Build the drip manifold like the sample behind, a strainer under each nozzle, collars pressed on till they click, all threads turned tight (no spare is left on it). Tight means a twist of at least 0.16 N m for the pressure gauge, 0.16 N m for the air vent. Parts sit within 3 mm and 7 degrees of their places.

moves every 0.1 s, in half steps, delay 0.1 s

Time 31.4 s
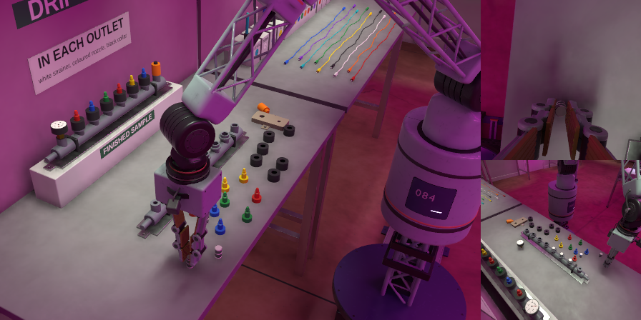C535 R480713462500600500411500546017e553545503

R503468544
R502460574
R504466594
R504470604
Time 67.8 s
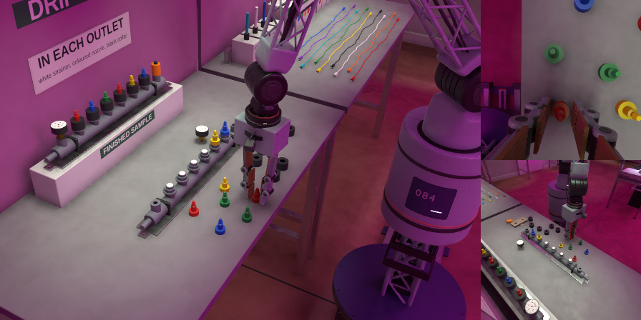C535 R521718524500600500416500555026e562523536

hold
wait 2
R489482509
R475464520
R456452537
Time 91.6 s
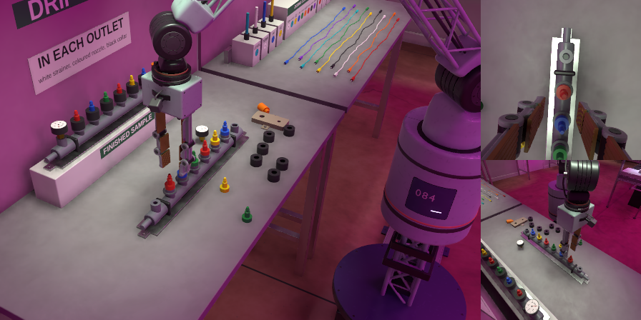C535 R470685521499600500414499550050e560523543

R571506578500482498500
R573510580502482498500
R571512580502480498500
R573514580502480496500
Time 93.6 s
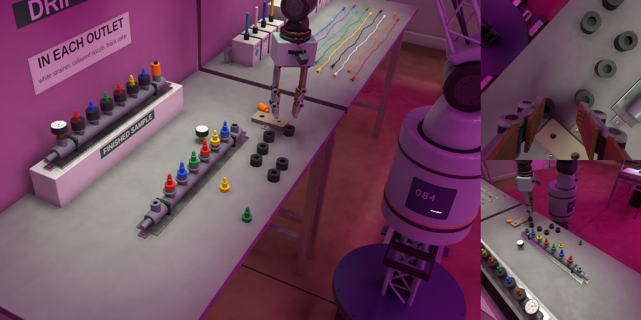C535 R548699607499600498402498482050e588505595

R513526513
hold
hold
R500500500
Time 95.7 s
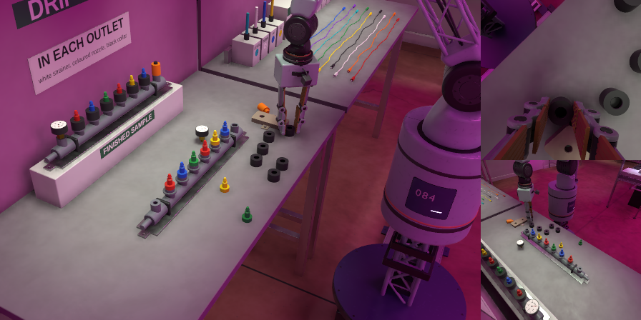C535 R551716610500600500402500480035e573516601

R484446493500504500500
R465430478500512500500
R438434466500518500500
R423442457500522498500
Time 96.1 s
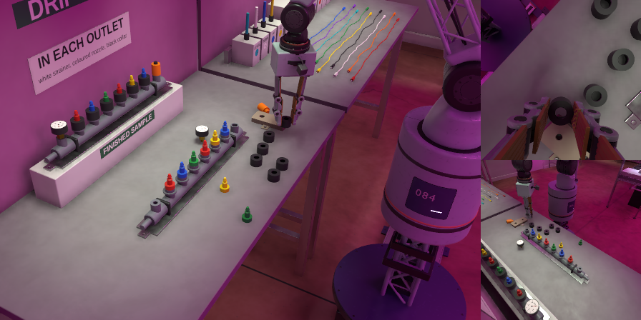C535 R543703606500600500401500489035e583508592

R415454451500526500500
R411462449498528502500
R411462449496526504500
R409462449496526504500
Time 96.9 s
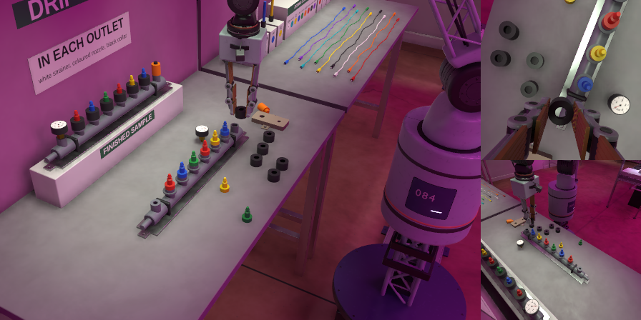C535 R505685584502600502404501529035e577509575

R448504469496516504500
R473508484498508504500
hold
hold
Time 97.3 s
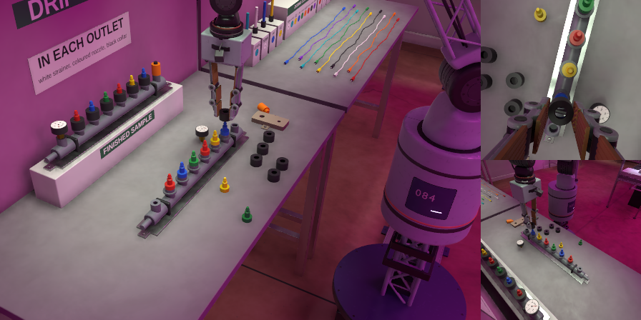C535 R498686580500600501407500536035e574511573

hold
R498528500
R498554500
R498564500
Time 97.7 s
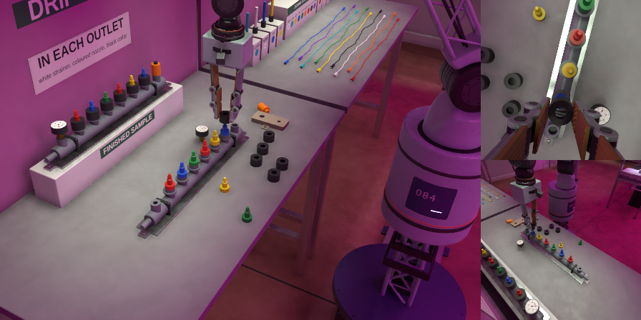C535 R498690580500600500407500536035e572512574

R500556498
R500552500
R500546500
R500526500
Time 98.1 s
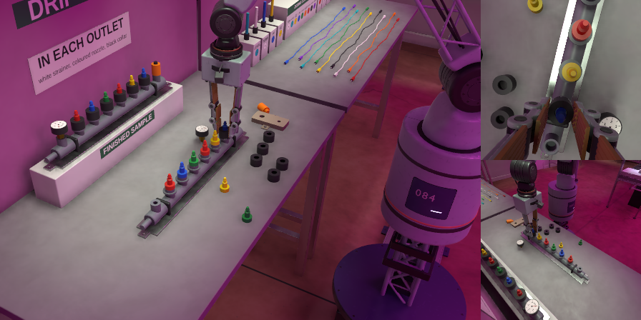C535 R498702580500600500407500536035e563519574

hold
hold
R500508500
R500500500
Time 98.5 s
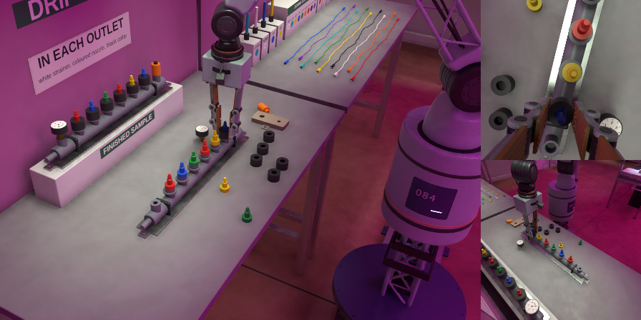C535 R498702580500600500407500536035e563519574

R500498500
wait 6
R500496500500500500513
hold
hold
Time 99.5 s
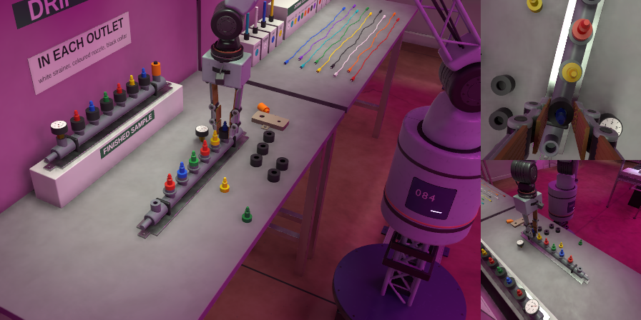C535 R498702580500600500407500536041e563519574

hold
R500502500
hold
hold
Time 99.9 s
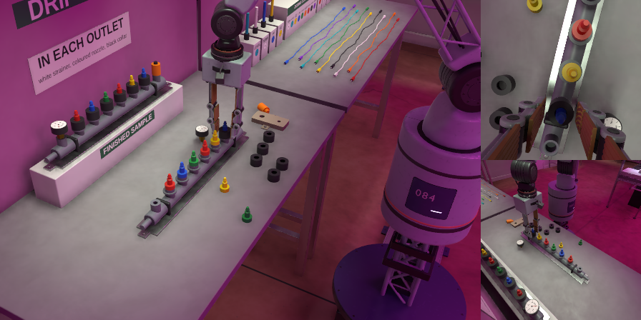C535 R498702580500600500407500536048e563519574

hold
R500472500
R506444504500500500503
R525426513
R544430525
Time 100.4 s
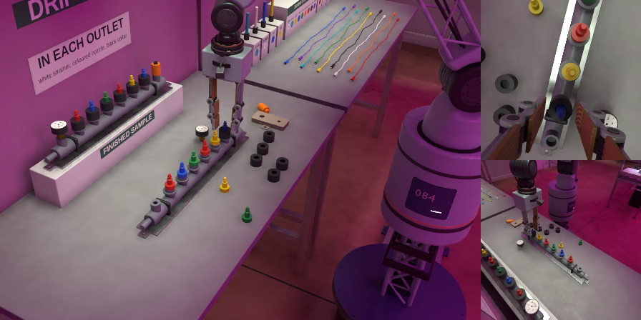C535 R499693581500600500407499536048e571513574

R568460538
R585494547
R589522551
R591532551
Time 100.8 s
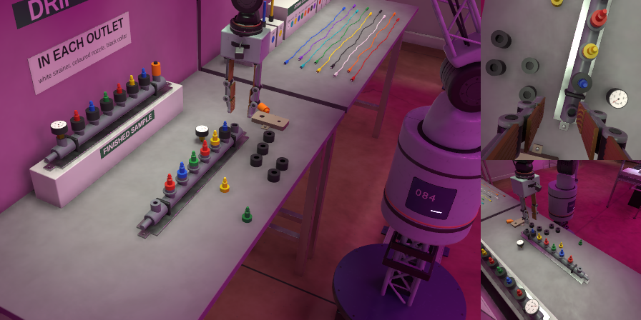C535 R514687589499600500407499536051e584506580

R585548547
R573560540
R548560525502502496500
R525554513
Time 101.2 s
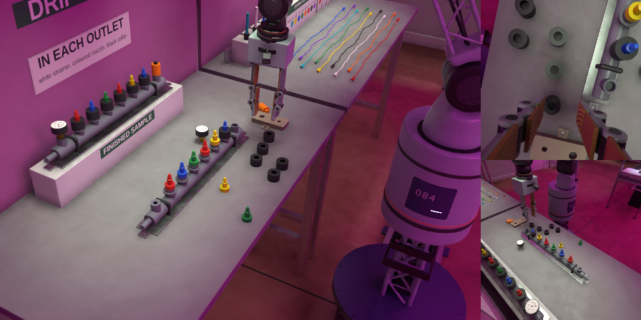C535 R531698599499600499407499536051e582508587

R510534505
hold
hold
hold
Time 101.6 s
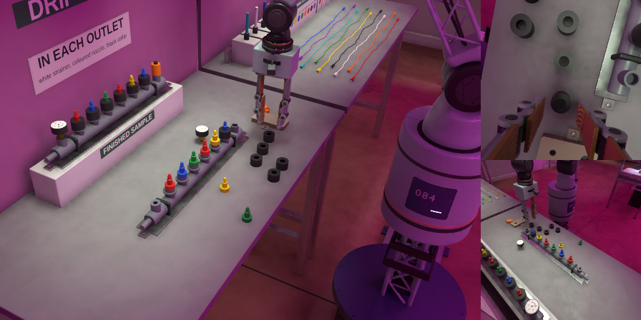C535 R533703600500600500407500537051e578510588

R498526500
R498550500
R498560500
R502550500
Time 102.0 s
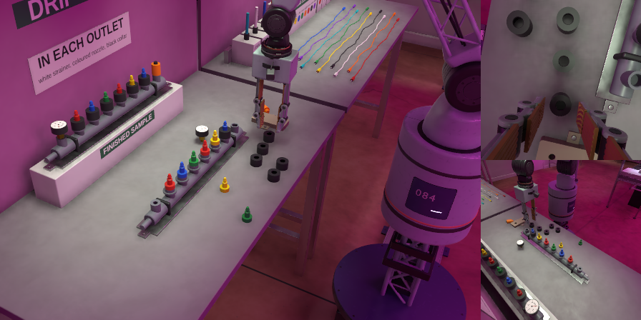C535 R533709600500600500407500537051e573514589

R502530500
hold
hold
R498498500500498500476
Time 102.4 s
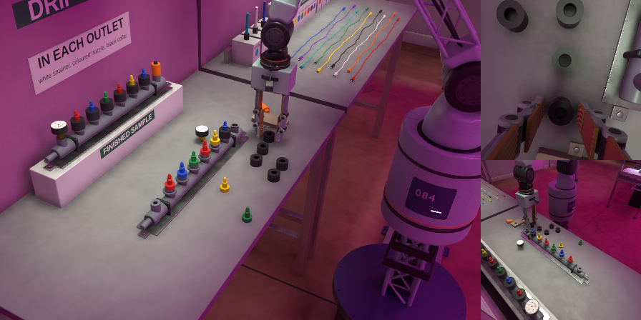C535 R534716600500600500407500537051e566518591

hold
R500502500500500500500
hold
hold
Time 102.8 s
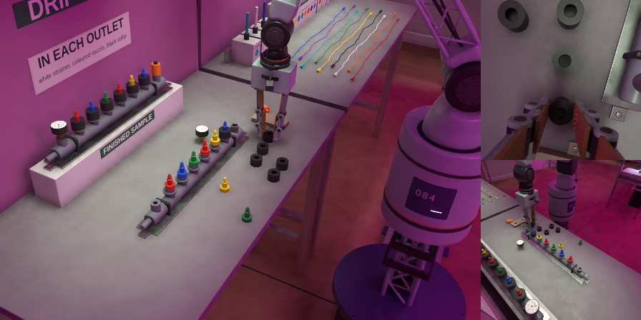C535 R533716600500600500407500536035e566518591

R500502500
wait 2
R496478496
R487450491
R473432478
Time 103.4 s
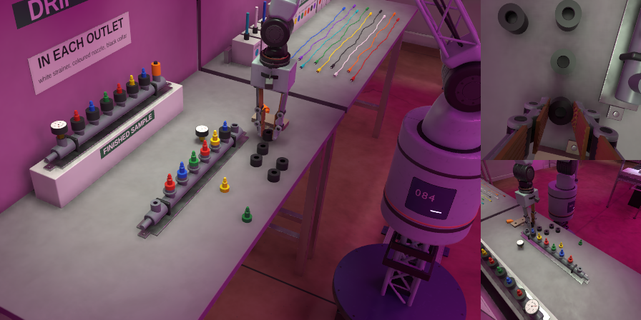C535 R532711599500600500407500536035e571515589

R454430465
R441436453
R433444446
R426452442
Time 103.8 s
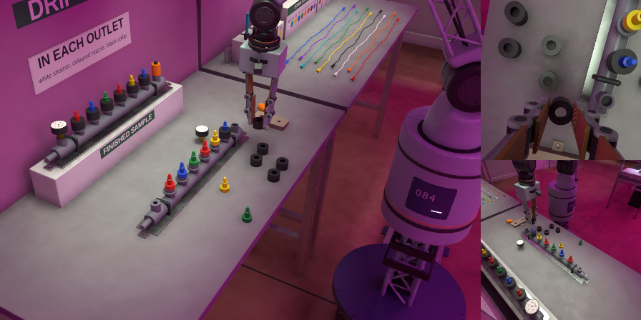C535 R522698591501600501407500536035e577510582

R426454440
R426456442
R424458442
R422462441
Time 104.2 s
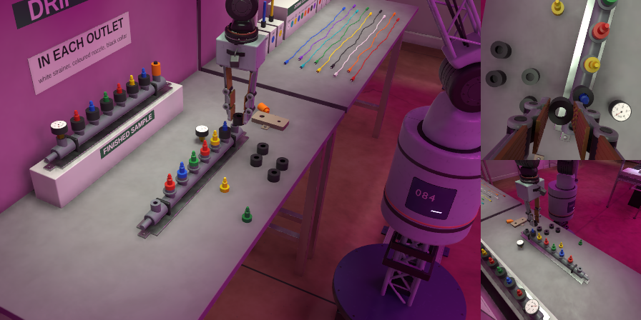C535 R504686577501600501407501536035e576509571

R426472440
R443498455
R464522472
R483522487
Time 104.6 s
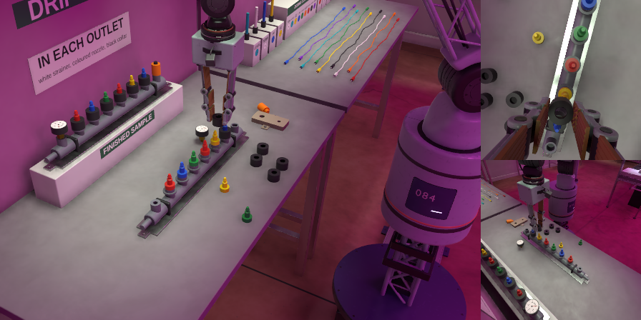C535 R491685567502600501407501536035e570513566

hold
hold
hold
R500528498
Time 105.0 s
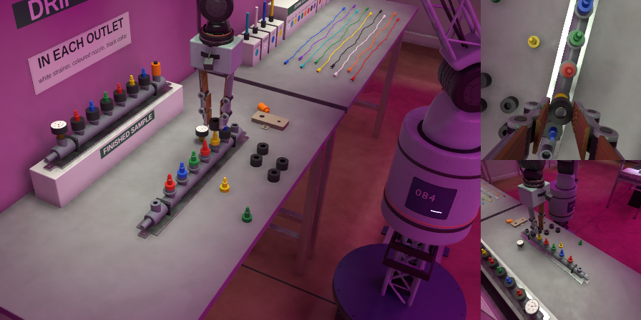C535 R491685567500600500407500536035e570513566

R500554498
R498566500
R500556500
R500552500
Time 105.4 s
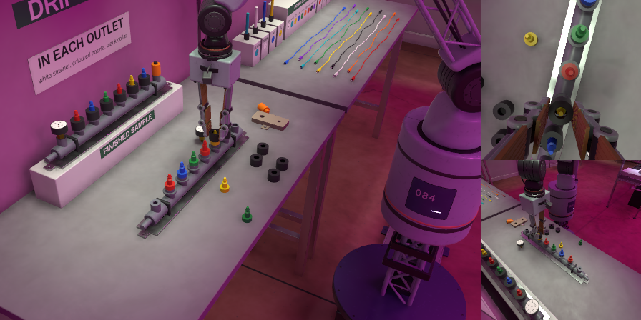C535 R491696567501600500407501536035e564518566

R500546500
R502528500
hold
hold
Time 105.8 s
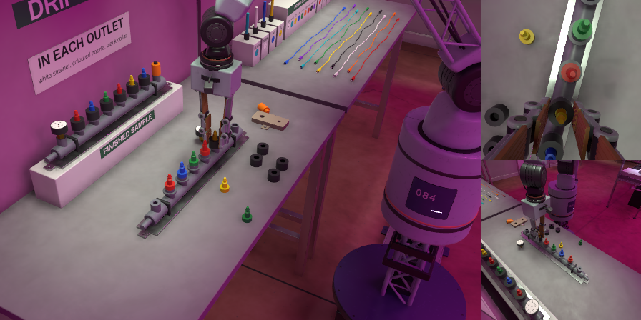C535 R491702567500600500407500536035e560521566

hold
R500508500
R500500500
R500498500
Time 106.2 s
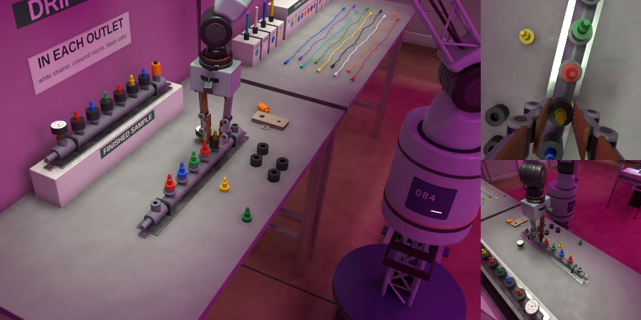C535 R491702567501600500407500536035e559522566

hold
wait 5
R500498500500500500513
hold
hold
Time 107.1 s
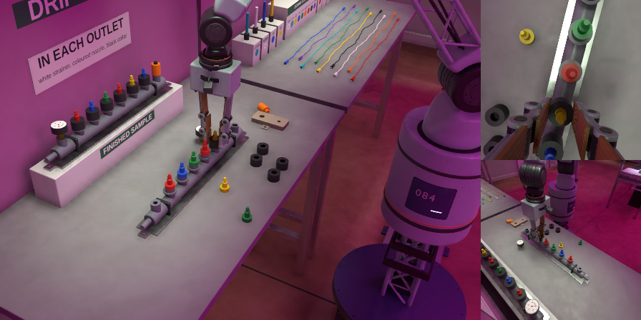C535 R491702567500600500407500536035e559521566

hold
hold
hold
R502474500
R506446502500500500503
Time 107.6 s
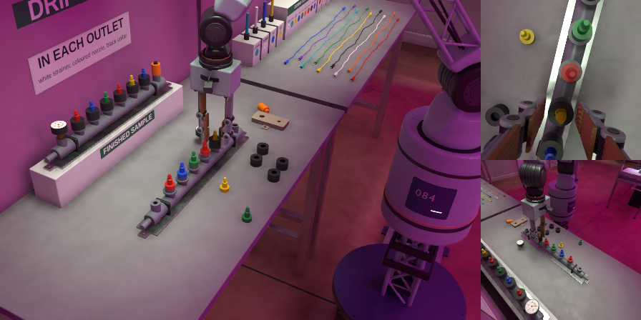C535 R491701567501600500407501536048e561520566

R525426511
R545430519
R570458530
R588494535
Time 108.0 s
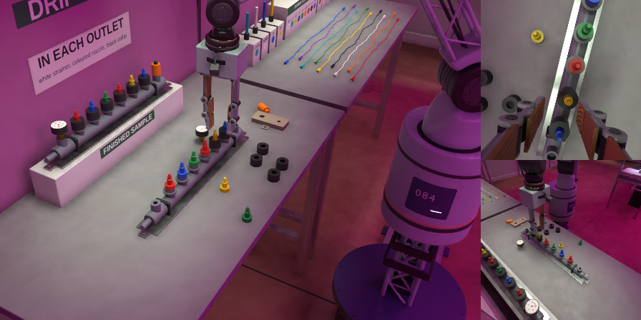C535 R498686570499600500407499536051e575510568

R593522540
R594534538
R586548535
R576558531
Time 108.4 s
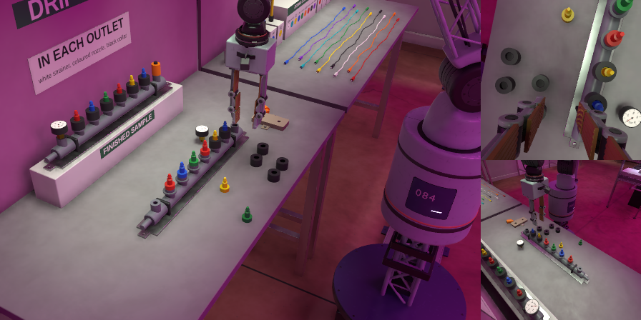C535 R518691578499600499407499536051e581507574

R549560521
R525552511
R510530501
R502508502
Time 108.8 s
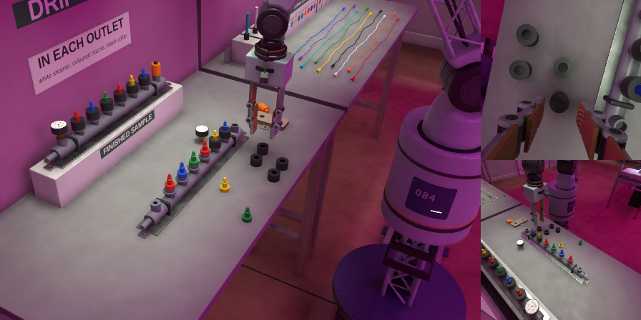C535 R528703582500600500407500536051e575511576

hold
hold
R498526500500500500500
R498552500
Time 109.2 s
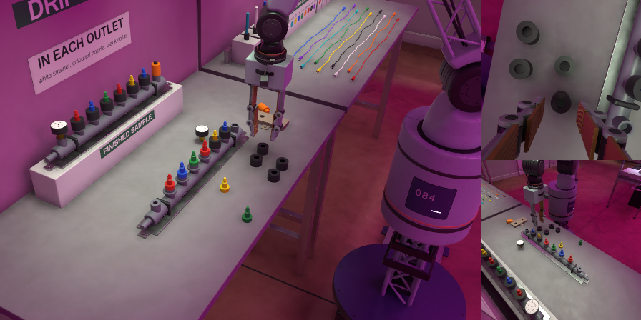C535 R528704582500600500407500536051e573512577

R498562500
R502548500
R500528500
hold
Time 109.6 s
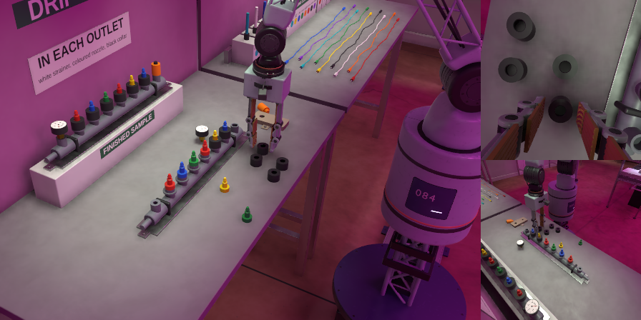C535 R527716582501600500407501536051e563519578

R502498500
R500498500500500500476
R500500500
R500502500
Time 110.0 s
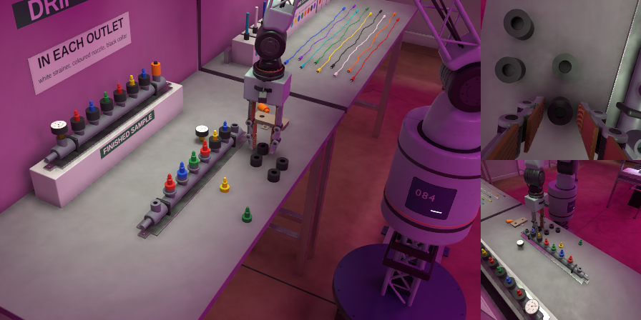C535 R527716582500600500407500536051e563519578

hold
hold
hold
hold
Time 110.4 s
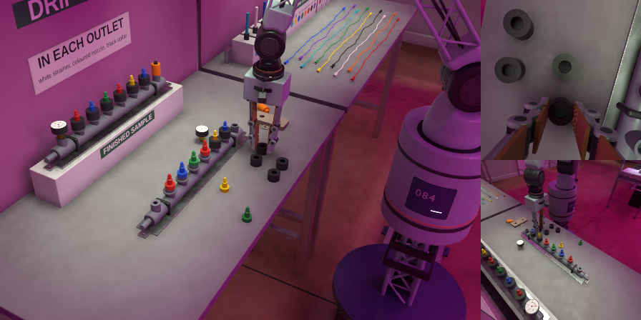C535 R527716582500600500407500536035e563519578

hold
R498474498
R492446494
R479426485
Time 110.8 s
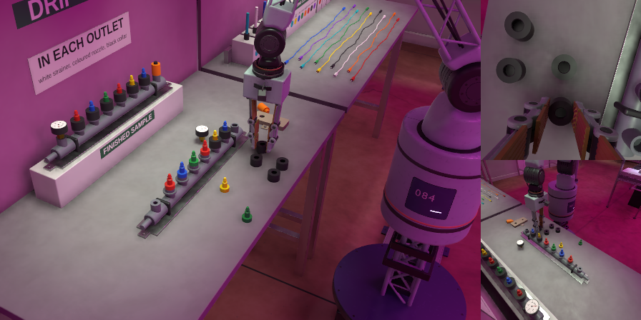C535 R527710581500600500407500536035e568515577

R458422474500500500500
R442428461
R431440454
R423452449
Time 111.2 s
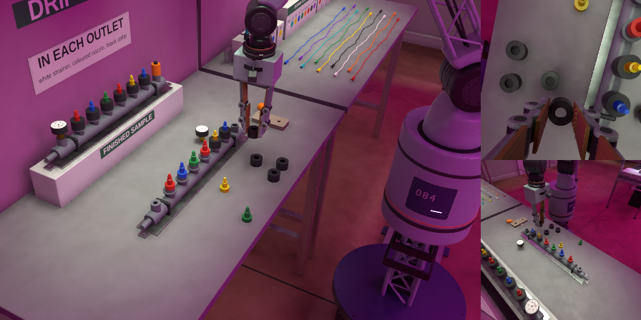C535 R515695574501600501407500536035e576509570

R421456447
R417460447
R419462447
R419466447
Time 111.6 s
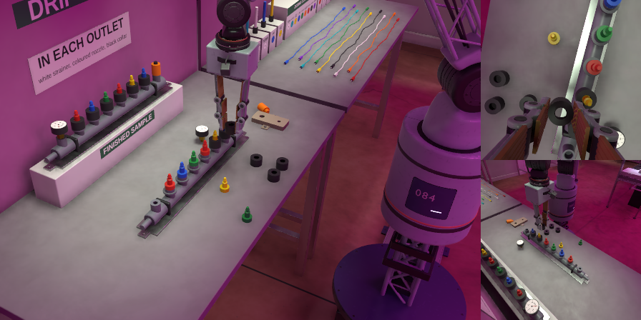C535 R498685563502600501407501536035e574511564

R421478447
R437502460
R460524474
R483522489
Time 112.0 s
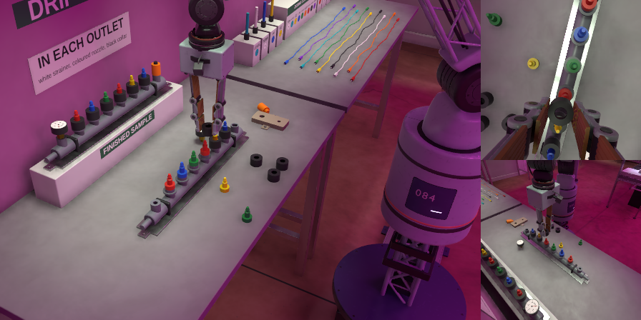C535 R485683554502600501407501536035e568515560

R496508496
hold
hold
R500528502
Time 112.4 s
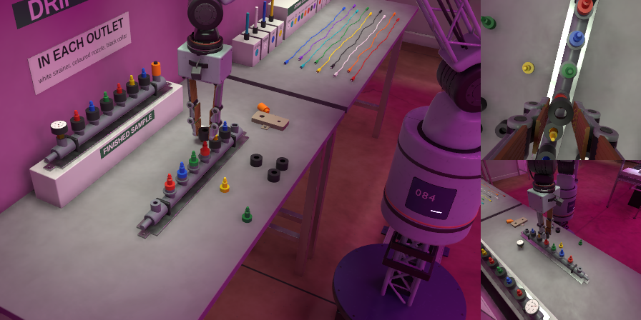C535 R484686553500600500407500536035e566516559

R498554502
R496566500
R500558498
R500554500
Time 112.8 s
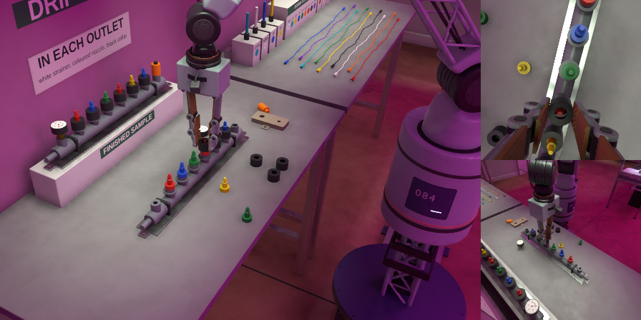C535 R484698553501600500407501536035e558523559

R500548500
R500528500
R500524500
hold
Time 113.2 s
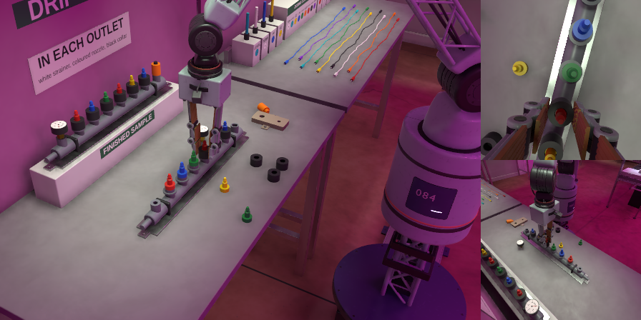C535 R484702553500600500407500536035e556524558

hold
R500508500
R500500500
R500498500
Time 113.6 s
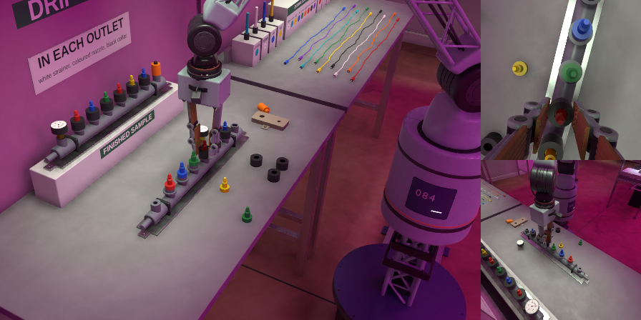C535 R484702553500600500407500536035e556525558

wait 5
R500498500500500500513
hold
hold
hold
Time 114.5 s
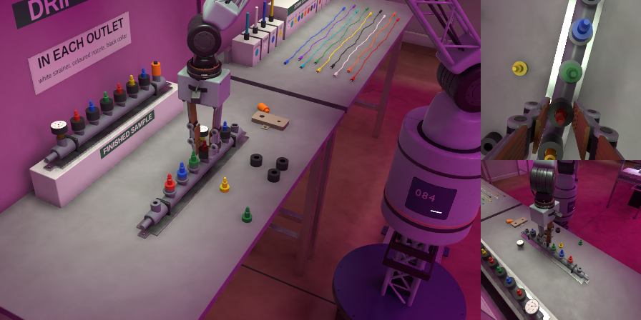C535 R484702553500600500407500536047e556524558

hold
hold
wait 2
R500474502
R506444504500500500503
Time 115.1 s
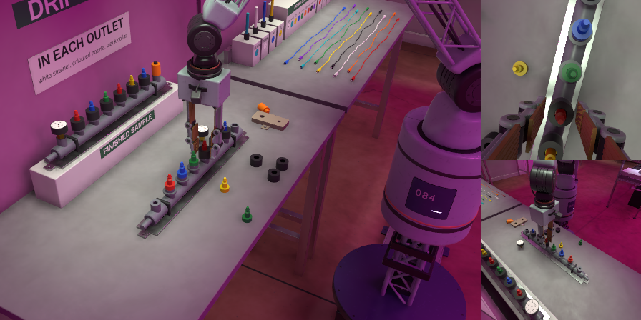C535 R484700553500600500407500536048e558523559

R527424508
R547426515
R572458526
R590494531
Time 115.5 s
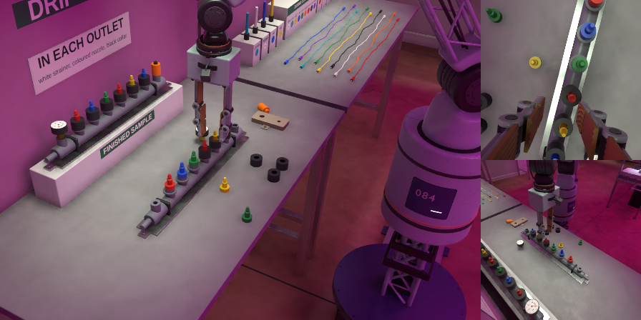C535 R494686557499600500407499536051e572512561

R596522532
R598532532
R590548531
R580560527
